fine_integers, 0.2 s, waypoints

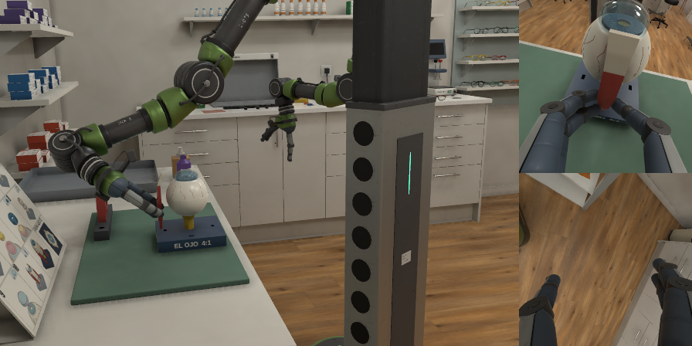R 538 -221 59, 42 0 -91, 91 0 42, 126, tips 0 -75 146, 12 74 147, -12 74 147. L 98 608 91, -34 -69 -63, -92 39 6, 14, tips 0 16 146, 12 -17 147, -12 -13 146. Base. Camera -913 1221 448, 71 -66 -23, -68 -73 -2
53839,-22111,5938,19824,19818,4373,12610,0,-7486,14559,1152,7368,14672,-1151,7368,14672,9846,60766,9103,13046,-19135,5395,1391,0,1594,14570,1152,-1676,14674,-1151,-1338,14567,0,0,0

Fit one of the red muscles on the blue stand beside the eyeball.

53838,-22131,5933,19868,19800,4357,12610,0,-7483,14560,1151,7361,14675,-1152,7361,14675,9600,60149,8805,12962,-19142,5443,85,0,1179,14401,1152,-1107,14491,-1152,-1279,14537,-26,10,0
